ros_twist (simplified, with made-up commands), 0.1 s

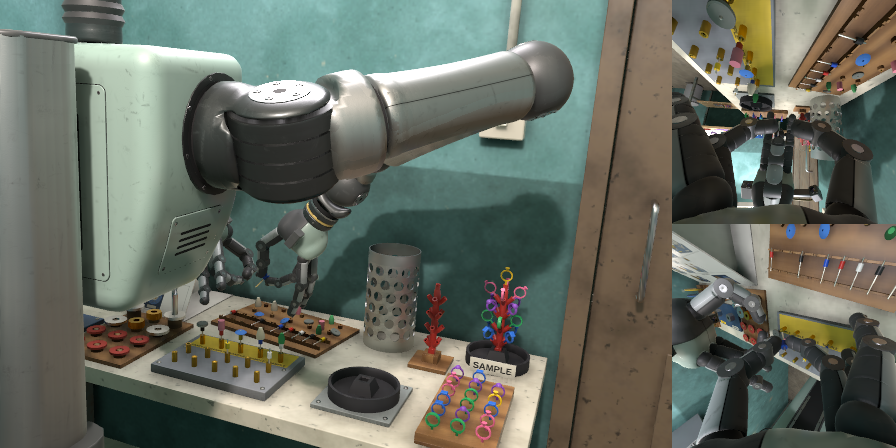R 451 -19 151, 2 62 -78, 6 -78 -62, 2, tips 0 -11 145, 23 79 145, 0 9 147, -23 78 145. L 454 29 130, 2 -70 -71, 100 2 0, 12, tips 0 17 129, 23 -102 130, 0 -14 131, -23 -102 130. Base. Camera -531 -540 500, 91 36 -22, 38 -92 5

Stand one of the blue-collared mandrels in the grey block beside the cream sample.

right_twist: {linear: {x: -0.069, y: -0.109, z: -0.007}, angular: {x: -0.60, y: 0.11, z: -0.72}}
right_gripper: {position: 0.000}
right_thumb: {thumb_x: 0.000, thumb_y: 0.000, thumb_z: 0.000}
right_index: {index_x: 0.000, index_y: 0.000, index_z: 0.000}
right_middle: {middle_x: 0.000, middle_y: 0.000, middle_z: 0.000}
right_ring: {ring_x: 0.000, ring_y: 0.000, ring_z: 0.000}
left_twist: {linear: {x: 0.128, y: 0.072, z: -0.011}, angular: {x: 0.40, y: 0.10, z: 0.69}}
left_gripper: {position: 0.012}
left_thumb: {thumb_x: 0.000, thumb_y: 0.000, thumb_z: 0.000}
left_index: {index_x: 0.000, index_y: 0.000, index_z: 0.000}
left_middle: {middle_x: 0.000, middle_y: 0.000, middle_z: 0.000}
left_ring: {ring_x: 0.000, ring_y: 0.000, ring_z: 0.000}
cmd_vel: {linear: {x: 0.000, y: 0.000}, angular: {z: 0.00}}
